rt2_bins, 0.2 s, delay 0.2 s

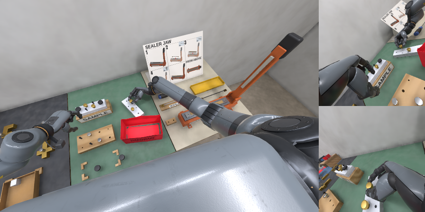R 560 32 63, -41 81 -43, 91 35 -21, 6, tips 17 30 123, 25 61 125, 6 45 64, -14 43 56. L 436 299 174, 19 -6 -98, -93 30 -20, 24, tips 17 -19 124, 26 -74 125, 6 -44 75, -13 -40 66. Base. Camera 114 -19 717, 48 -14 -87, -28 -96 0

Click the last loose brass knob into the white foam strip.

0 127 128 123 128 128 128 255 128 128 128 128 128 128 128 128 128 128 128 128 128 128 128 128 128 128 191 128 128 128 128 128 128 128 128 128 128 128 128 128 128 128
